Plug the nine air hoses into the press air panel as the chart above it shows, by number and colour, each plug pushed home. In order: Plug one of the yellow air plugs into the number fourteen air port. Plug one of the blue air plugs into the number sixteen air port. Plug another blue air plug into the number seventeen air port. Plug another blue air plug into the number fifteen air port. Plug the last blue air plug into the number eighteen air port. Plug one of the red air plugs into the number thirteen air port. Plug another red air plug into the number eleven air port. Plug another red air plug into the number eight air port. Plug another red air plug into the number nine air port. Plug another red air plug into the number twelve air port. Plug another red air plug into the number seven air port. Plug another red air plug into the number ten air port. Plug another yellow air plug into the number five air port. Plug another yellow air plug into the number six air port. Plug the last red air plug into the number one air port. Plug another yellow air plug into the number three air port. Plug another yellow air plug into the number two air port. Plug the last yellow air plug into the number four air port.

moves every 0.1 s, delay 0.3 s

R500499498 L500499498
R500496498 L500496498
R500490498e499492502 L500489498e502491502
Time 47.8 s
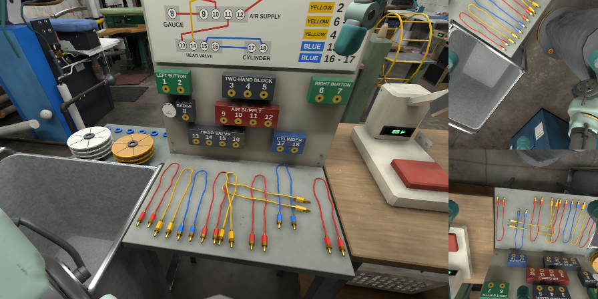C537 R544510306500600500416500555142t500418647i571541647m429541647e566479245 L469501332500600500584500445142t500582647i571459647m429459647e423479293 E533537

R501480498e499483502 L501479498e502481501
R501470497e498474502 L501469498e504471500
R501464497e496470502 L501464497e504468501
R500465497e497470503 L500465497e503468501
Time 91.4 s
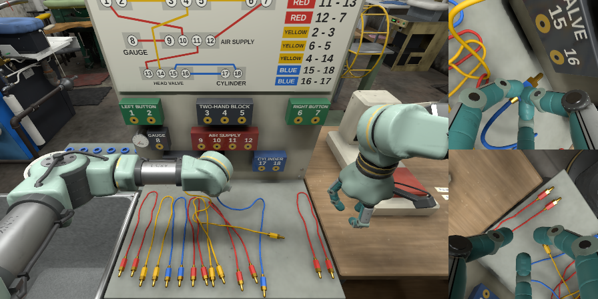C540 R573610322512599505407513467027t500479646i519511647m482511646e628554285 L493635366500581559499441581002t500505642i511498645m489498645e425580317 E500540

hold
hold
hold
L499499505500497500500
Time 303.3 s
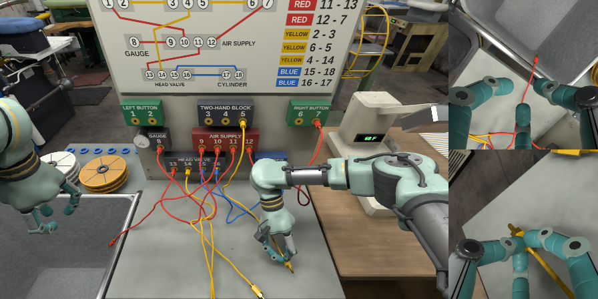C540 R543656316525581447465558573003t500495642i511502644m488503644e584578315 L411603315487599505407486534027t500521646i518490646m482489646e363556270 E500540

R508420514509458523500e534456492
R510413517511450524500e534457489
R511412520512445522500e532461487
R511416522513442519500
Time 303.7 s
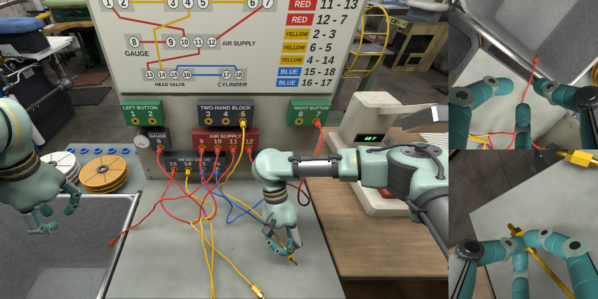C540 R543648317525584452452553570003t500495642i511502644m488503644e589570315 L411603315487599505407486534027t500521646i518490646m482489646e364556270 E500540

R511423524514440515500
R511430527515439512500m516496491
R511438529516439507500
R512444531517439503500i484496491
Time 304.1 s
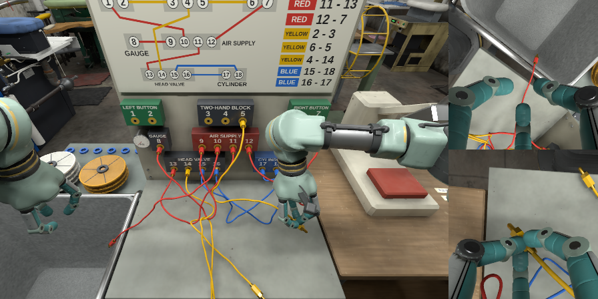C540 R546619324520596479409527533003t500495642i511502644m488503644e599557311 L411603315487599505407486534027t500521646i518490646m482489646e363556270 E500540

R512452533518439498500e514504491
R512459535519439495500m517496491e514511491
R511467538520440490500
R511474540522441486500
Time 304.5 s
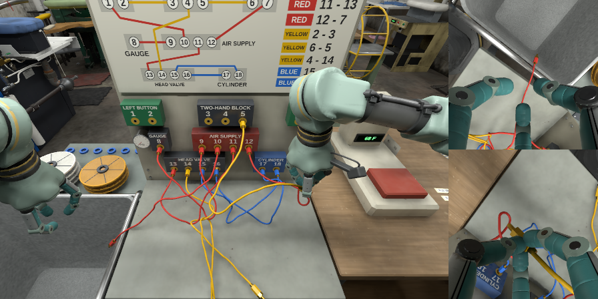C540 R549599334514599507405516474003t500495642i511502644m488503644e606552307 L411603315487599505407486534027t500521646i518490646m482489646e363556270 E500540

R511482542523443482500e502547496
R511489544523446480500e497559496
R510496544520456481500i483496490
R508501542515467484500
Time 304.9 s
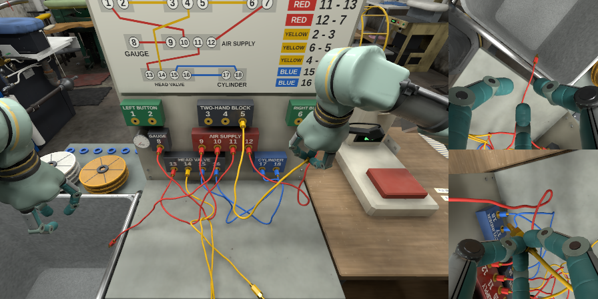C540 R552588347508594534440532427003t500495642i511502644m489503644e609557305 L411603315487599505407486534027t500521646i518490646m482489646e363556270 E500540

R506504536510480490500
R504505529506489494500i484495491m516494491
R502504518
hold
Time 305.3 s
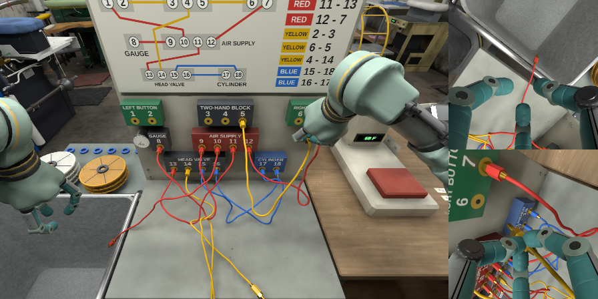C540 R554585361502583556489556418003t500495642i511502644m489503644e608573304 L411603315487599505407486534027t500521646i518490646m482489646e363556270 E500540

Rm516495491
hold
hold
hold
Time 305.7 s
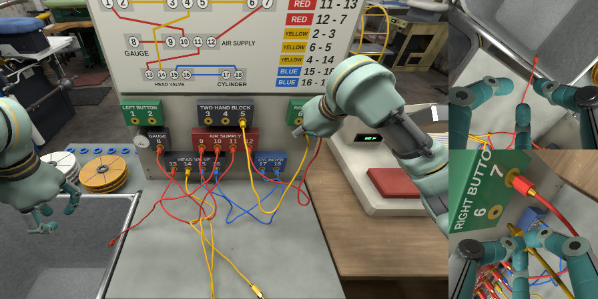C540 R555587369500580560500560420003t500495642i511502644m489503644e604581304 L411603315487599505407486534027t500521646i518490646m482489646e363556270 E500540

R500499499508502500500e495517497
R501501500514504500500
R501501503516505500500
R501501506513504500500
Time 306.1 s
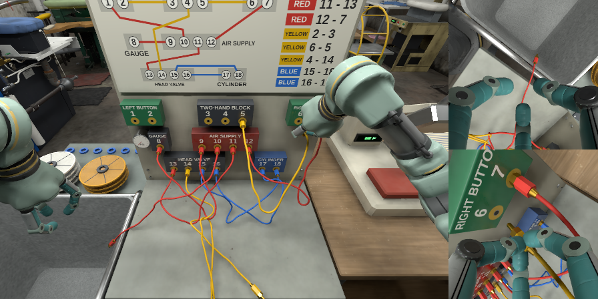C540 R555587369500580560500560420003t500495642i511502644m489503644e604581304 L411603315487599505407486534027t500521646i518490646m482489646e363556270 E500540

R501499509
R501499511
R501498513
R501498513
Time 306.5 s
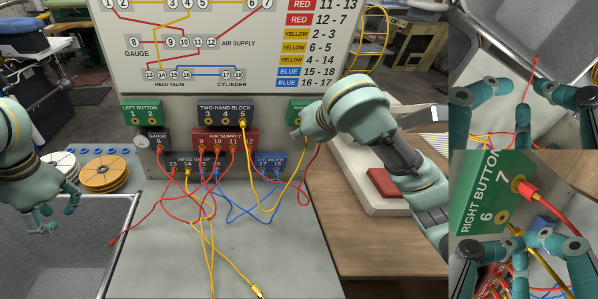C540 R555588371503570571497571430003t500495642i511502644m489503644e602589302 L411603315487599505407486534027t500521646i518490646m482489646e363556270 E500540

R501498512
R501497510e491503504
hold
hold
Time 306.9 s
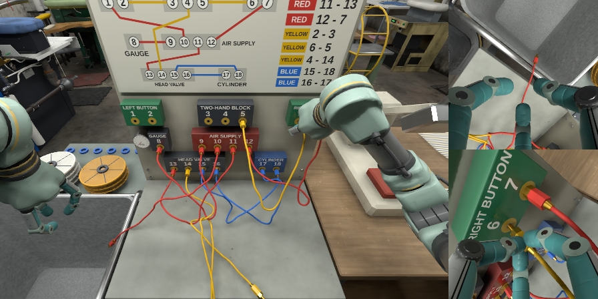C540 R555588375504569572497572431003t500495642i511503644m489503644e600590303 L411603315487599505407486534027t500521646i518490646m482489646e363556270 E500540

hold
hold
R501500501504500500500t500506496i481492487m519491487
R502500501508499500500t500513490i472487477m528486477
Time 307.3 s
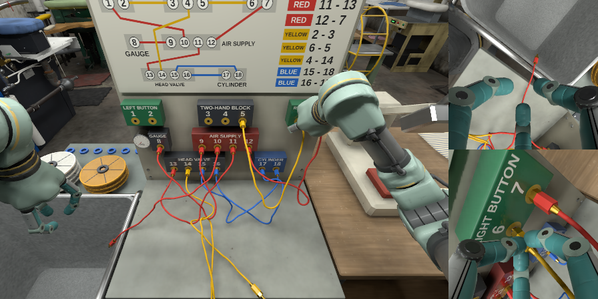C540 R555587377503569572497572431003t500496641i511503644m489504644e598591304 L411603315487599505407486534027t500521646i518490646m482489646e363556271 E500540

R502500501513499500500t500514489i471486476m529486476
R502499502515498500500
R502498504516499500500t500512492
R502497506514499500500
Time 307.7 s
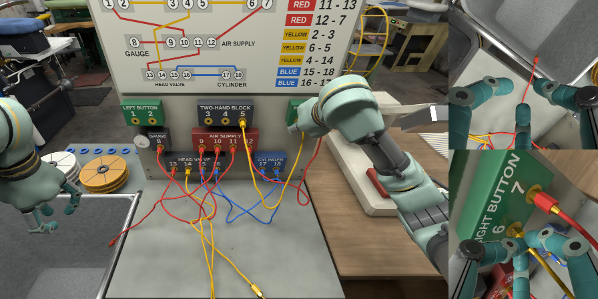C540 R555588378503566575497575434001t500497640i511503644m489504644e598592304 L411603315487599505407486534027t500521646i518490646m482489646e363556271 E500540

R502497509510499500500t500510493e499512493
R502496511
R502496512502500500500i470485475
R502496510
